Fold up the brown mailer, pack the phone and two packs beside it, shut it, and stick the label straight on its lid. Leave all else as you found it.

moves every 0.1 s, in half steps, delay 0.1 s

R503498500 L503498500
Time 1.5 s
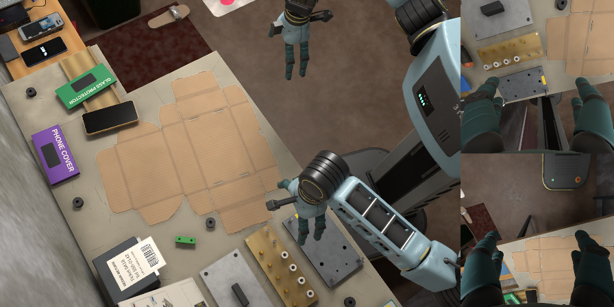C568 R548729415500600500529500404112t519434631i519566631m481566631r481434631e585687480 L550733314500600500471500596112t519566631i519434631m481434631r481566631e612688270

R503494500 L503494500
R503480500e499482499 L503480500e499482501
R503462500e499462499 L503462500e499464501
R501442499e497444497 L503442500e499446501
R503430500e497436497 L504430498e499438501
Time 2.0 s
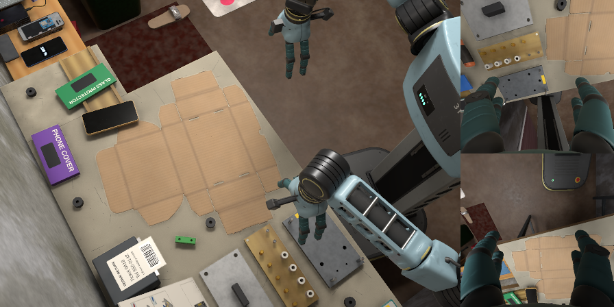C568 R548726415500600500529500404112t519434631i519566631m481566631r481434631e585685480 L550730314500600500471500596112t519566631i519434631m481434631r481566631e612686270

R503430500e497434497 L504430498e499436501
R503430500e497434497 L501432499e499436501
R503438497e499436499 L501440499e499440501
R503452497e499444499 L501452499e497446500
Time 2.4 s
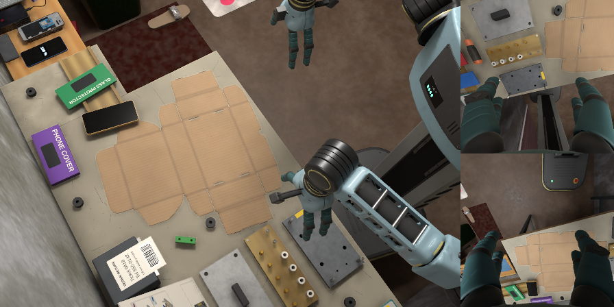C568 R548716415500600500529500404112t519434631i519566631m481566631r481434631e585675480 L550719314500600500471500596112t519566631i519434631m481434631r481566631e612676270

hold
R503488500
L503496500
hold
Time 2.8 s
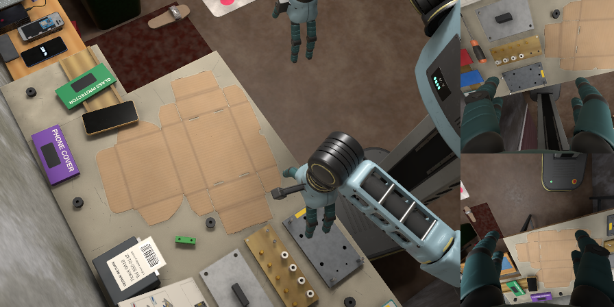C568 R548710415500600500529500404112t519434631i519566631m481566631r481434631e585668480 L550714314500600500471500596112t519566631i519434631m481434631r481566631e612670270

hold
hold
B500499500
B501493501
B504481503
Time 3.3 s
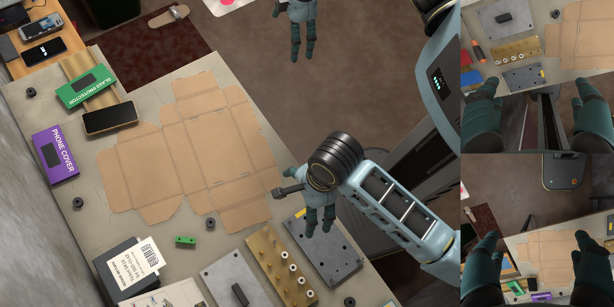C568 R548710415500600500529500404112t519434631i519566631m481566631r481434631e585668480 L550714314500600500471500596112t519566631i519434631m481434631r481566631e612669270

B507468506
B510457508
B511448509
B512442509
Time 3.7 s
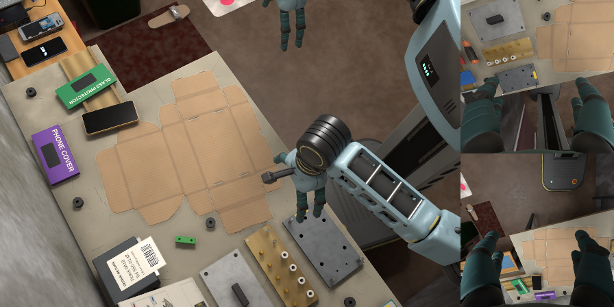C568 R540710425500600500531500405112t519434631i519566631m481566631r481434631e578668489 L544714324500600500469500595112t519566631i519434631m481434631r481566631e608669279

B513440510
B513441510
B512444510
B510450509
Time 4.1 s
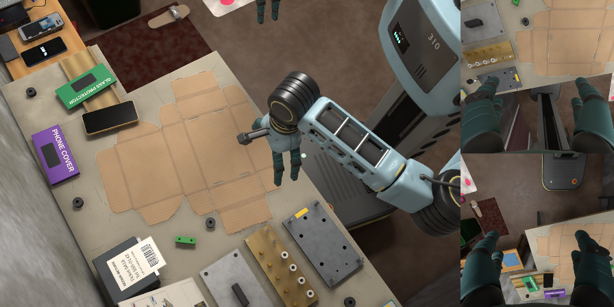C568 R526710444500600500534500406112t519434631i519566631m481566631r481434631e563668508 L533714343500600500466500594112t519566631i519434631m481434631r481566631e599669299

B509460507
B506471505
B503484503
hold
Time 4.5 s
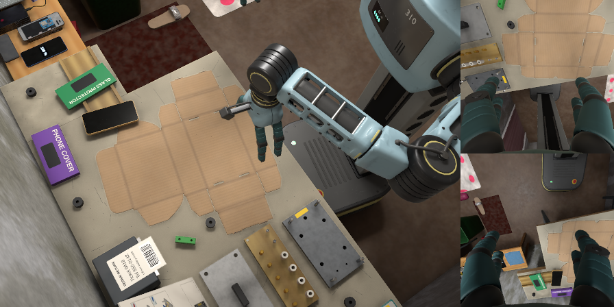C568 R517710455501600500535500406112t519434631i519566631m481566631r481434631e551668522 L526714355500600500465501594112t519566631i519434631m481434631r481566631e592669313

hold
hold
hold
hold
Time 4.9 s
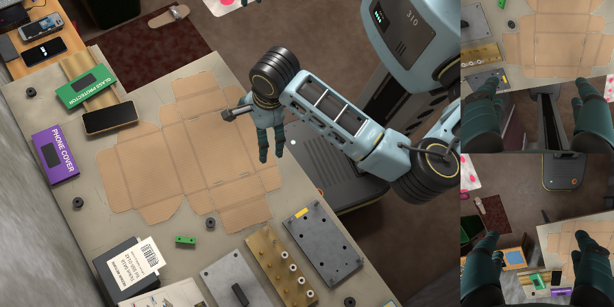C568 R518709454500600500535500407112t519434631i519566631m481566631r481434631e550668523 L527713353500600500464500593112t519566631i519434631m481434631r481566631e592669314

hold
R503498500
hold
hold
